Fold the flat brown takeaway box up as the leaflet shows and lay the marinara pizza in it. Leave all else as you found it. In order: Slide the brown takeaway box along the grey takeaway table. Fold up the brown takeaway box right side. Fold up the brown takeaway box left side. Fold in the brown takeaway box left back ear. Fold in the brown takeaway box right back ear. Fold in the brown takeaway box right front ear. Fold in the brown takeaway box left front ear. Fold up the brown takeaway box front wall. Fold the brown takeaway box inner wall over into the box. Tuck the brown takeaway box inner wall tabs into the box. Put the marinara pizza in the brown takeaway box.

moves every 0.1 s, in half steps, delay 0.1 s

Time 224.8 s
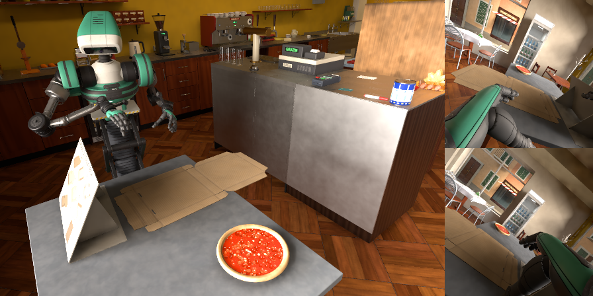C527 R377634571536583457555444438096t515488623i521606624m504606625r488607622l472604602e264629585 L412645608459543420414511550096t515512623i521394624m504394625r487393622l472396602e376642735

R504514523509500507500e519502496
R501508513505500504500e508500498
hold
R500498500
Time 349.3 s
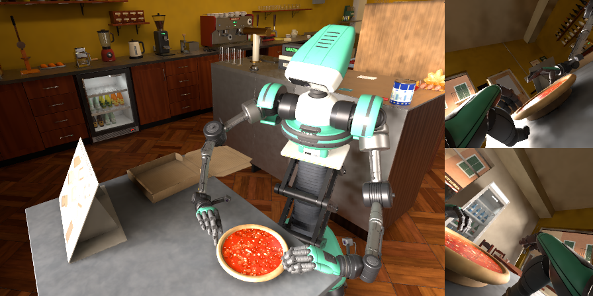C527 R489670425521546414511411456096t515488623i521605624m504607626r487607622l472604602e486630548 L544677401419557509557582494039t515480624i521426625m504426625r487425621l472423609e638659463

R516498481 L475500505
R516498484 L478498506
R512498488t501500500 L486498504
L496500500
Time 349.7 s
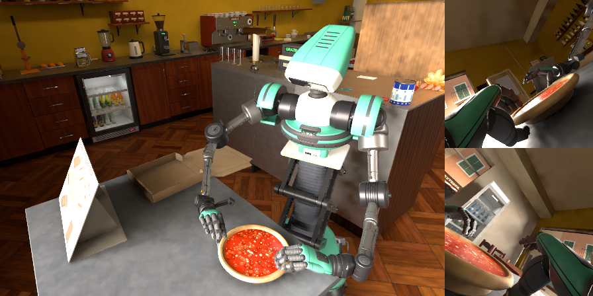C527 R492670420521546414511411456096t514487623i521605624m504607626r487607622l472604602e488632545 L539677402419557509557582494039t515480624i521426625m504426625r487425621l472423609e634658463

hold
Lt500498500i500502500m500502500r500502500l500502500
Lt501495500m500501500
Rt501501501 Lt500497500i500502500m500502500
Lt500498500r500503500l500503500
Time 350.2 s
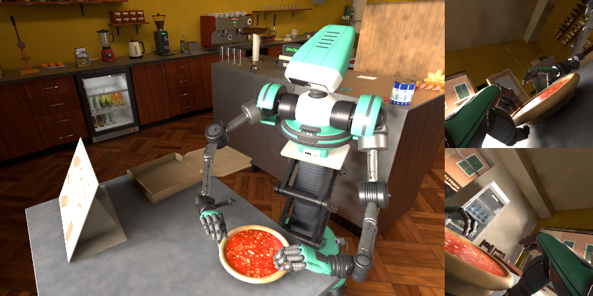C527 R492670420521546413511411456096t515487623i521605624m504607626r487607622l472604602e488632545 L539677402419557509557582494036t515479624i521427625m504427625r488427621l472425609e634658463

R502500499 Lt500495499i500503500m500502500
Lt500499500i500501500m500499500
Lt500495499i500502500m500501500r500504500l500504500
Ll500504500
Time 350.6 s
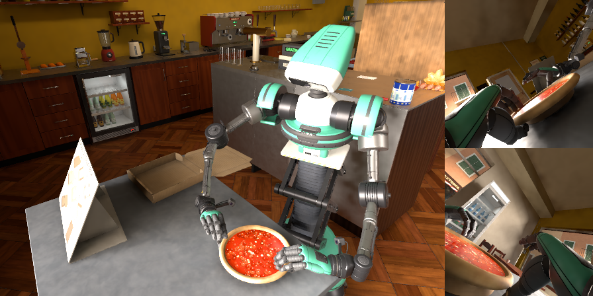C527 R493670420521546413511411456096t515488623i521605624m504607626r487607622l472604602e488632544 L539677402419557509557582494032t515476624i521430625m504428625r488430621l472428609e634658463

Lt500495499i500502499r500504500l500504500
Li500502500m500502500
Li500502500
Rt501502501 Lt501497500r500501500l500501500
Lt501497500i500501500m500501500r500501500l500501500
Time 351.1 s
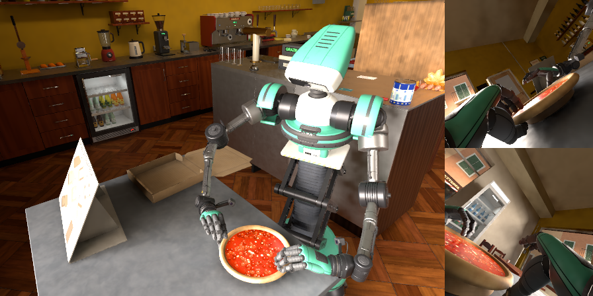C527 R493670420521546414511411456096t515487623i521605624m504607626r487607622l472604602e488632544 L539677402419557509557582494026t515472623i521432625m504430625r488434621l472432609e634658463

Li500501500r500502500l500502500
R503498501 Lt500497500i500501500m500501500
Lt500496500i500502500m500501500l500502500
Lm500502500r500501500
Rt502502501 Lr500502500
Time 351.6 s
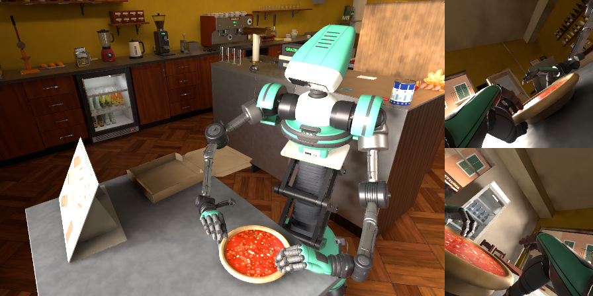C527 R493670420521546414511411456096t514487623i521605624m504607626r487607622l472604602e488632545 L539677402419557509557582494024t515471624i521434625m504432625r488436621l472434609e634658463

Rt503502501 Lt501496499i500502499l500501500
Lm500501500
Lt501496499r500501500
hold
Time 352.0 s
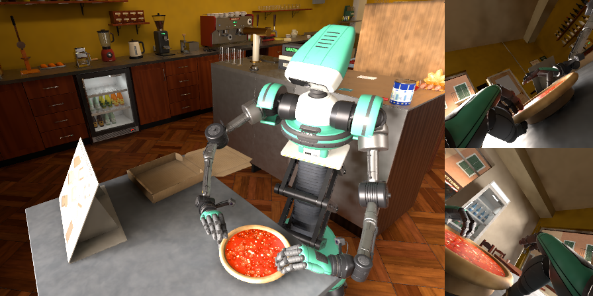C527 R493670420521546414511411456096t515487623i521605624m504607626r487607622l472604602e488632545 L539677402419557509557582494021t515470624i521434625m504433625r487437622l472435609e634658463

hold
R502486499 L498486501
R503474501e490484506 L499474503
R504466502t503503501 L501466502i500501500r500501499
R506466506499502498500 L500466504500502500500
R509462518499506498500 L501464509500508500500e513492490
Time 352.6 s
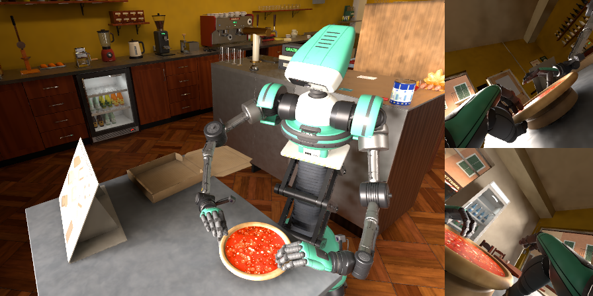C527 R493666420521546414511411456096t515487623i521605624m504607626r487607622l472604602e487629546 L539673402419557509557582494021t515470624i521435625m504434625r487437622l472435609e635659463

R514462531500512500500t502503501 L504462514500512500500
R516460539500514500500 L506460517500514500500r500499500
R517458541500514500500 L505460520500514500500
R517458541499514498500 L504458519500514500500
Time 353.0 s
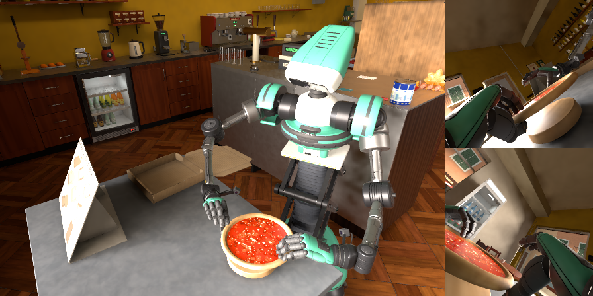C527 R495658426515546412508411455096t515487623i521605624m504607626r487607622l472604602e483629556 L540666404419557515556582490021t515470624i521435625m504434625r487437621l472435609e637657461

R518462538499512498500t502504501e497508553 L505462516500512500500
R513476525500508500500 L502476511500508500500
L501492506l500501500
hold
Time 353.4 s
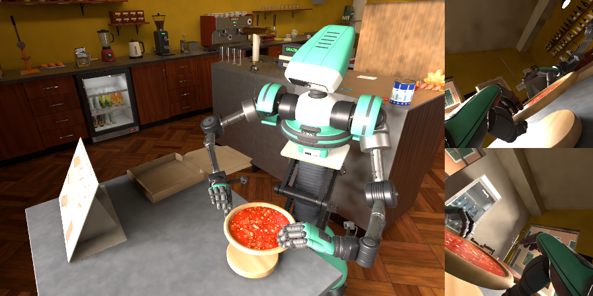C527 R498651433508546411504411455096t516489623i521605624m504607626r487607622l472604602e483631567 L541658408421557521555582485021t515470624i521434625m504434625r487436621l472435609e638656459

Rt501503501
hold
hold
Rt502503501
hold
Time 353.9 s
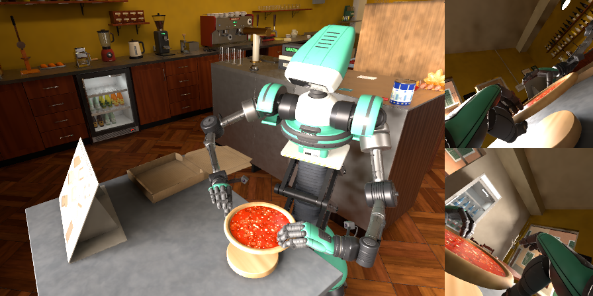C527 R498651433507546411504411455096t516490623i521605624m504607626r487607622l472604602e483631567 L541658408421557521555582485021t515470624i521434625m504434625r487436621l472436609e638656459

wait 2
Rt502503500
Lt500496500
hold
Rt501501500
Rt501501500 Lt500496499i500502500
hold
Rt501502501
Lt501497499m500501499
hold
Lm500501500
Rt502502500
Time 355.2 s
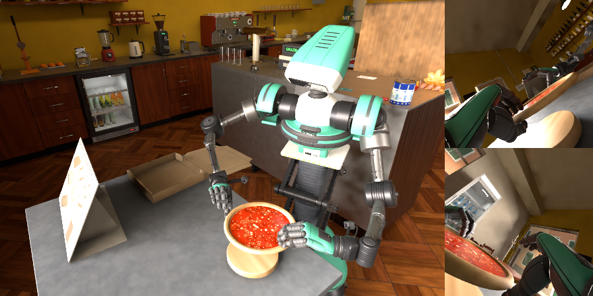C527 R498651433507546411504411455096t515490623i521605624m504607626r487607622l472604602e483631567 L541658408421557521555582485020t515470624i521435625m504434624r487436621l472436609e638656459

hold
hold
Rt501501500
hold
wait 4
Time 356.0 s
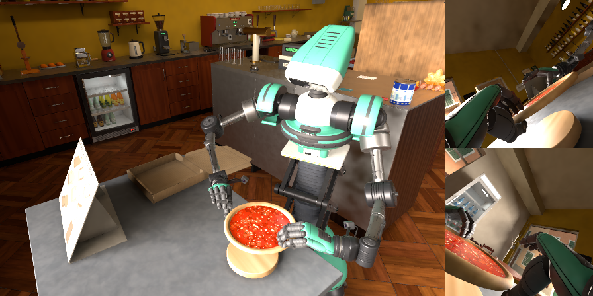C527 R498651433507545411504411455096t516492622i521605624m504607626r487607622l472604602e483631567 L541658408421557521555582485020t515470624i521435625m504434625r487436621l472436609e638656459

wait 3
Rt500502500
hold
hold
Lm500501500
hold
B493497504
Lm500501499 B480491510
B465485518
B454480523
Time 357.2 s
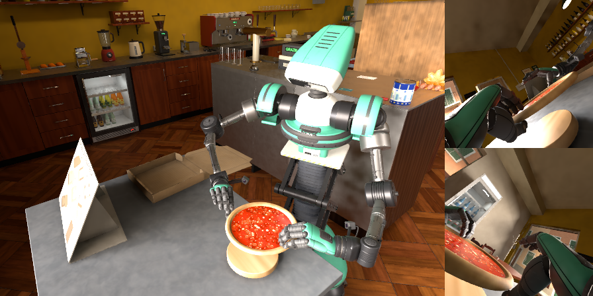C527 R500652434509546412504411454096t515491622i521605624m504607626r487607622l472604602e483631569 L543660409421557521555582486020t515470624i521435625m504434625r487436621l472436609e639656463

L503490510 B448477527
B446476528
Li500502500 B449478526
B456481522
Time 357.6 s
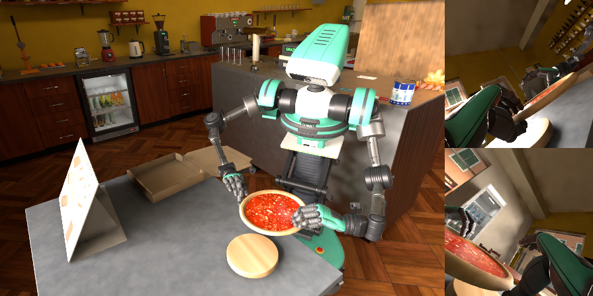C527 R513651451515545412508411455096t516491622i521605624m504607626r487607622l472604602e486631582 L557658429419557514556582490020t515469624i521435625m504435624r487436621l472436609e649655488

B467486517
R500502496500500500500 B480492510
B492496504
B497496502
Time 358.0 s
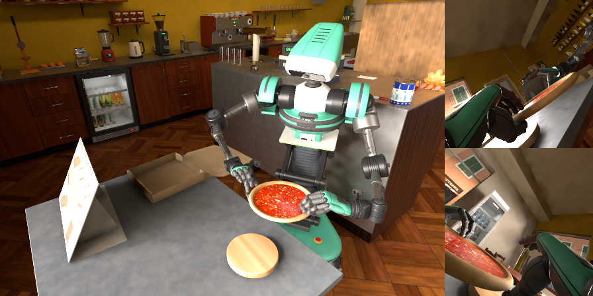C527 R521651462519545413510411456096t515491622i521605624m504607626r487607622l472604602e487631591 L566658443418557510556582492020t515470624i521435626m504435624r487436621l472436609e655656506

L498504497501500497500 B495492503
R498496504 L498496504 B492488504
R499492510 B489484505
B486480506
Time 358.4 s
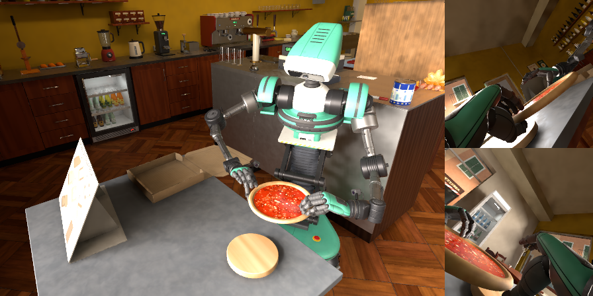C527 R520652463520545413510411456096t515491622i521605624m504607626r487607622l472604602e485631594 L566659444419557510557582494020t515470624i521435626m504435624r487436621l472436609e654656509

L500502500 B483475508
B481472510
B478468511
B476465512
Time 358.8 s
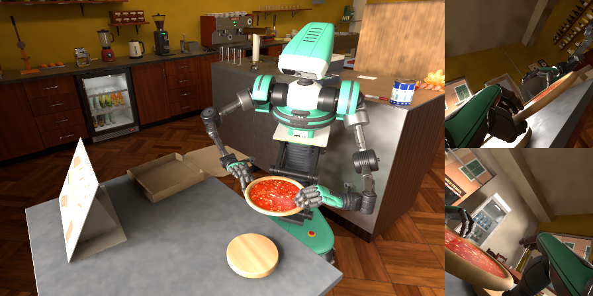C527 R517651471522545414511411456096t515491622i521605624m504607626r487607622l472604602e479631601 L563659454419558508557582495020t515470624i521435626m504435624r487436621l472436609e650655521

B474462513
B472459514
B470456515
Rt501501501 B469455516
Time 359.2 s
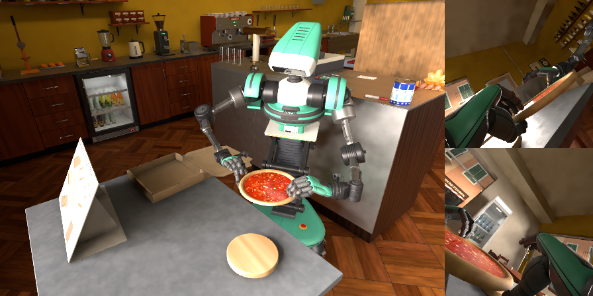C527 R511651486526545415513411457096t515491622i521605624m504607626r487607622l472604602e467631616 L558659471418557504557582497020t515470624i521435626m504435624r487436621l472436609e641655544

B468453516
B467452516
B466451517
B466450517
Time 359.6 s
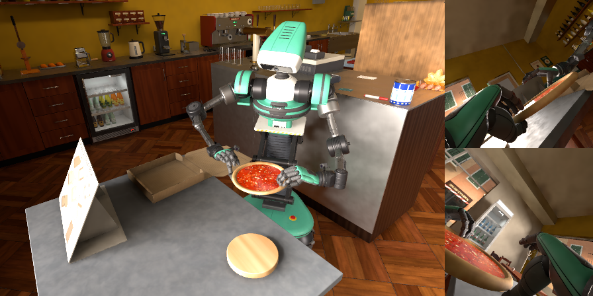C527 R505651501529545416515411457096t515490623i521605624m504607626r487607622l472604602e457631626 L553659487418557501557582499020t515470624i521435626m504435624r487436621l472436609e634655560

B465449517
B466450517
B466451517
B467451517
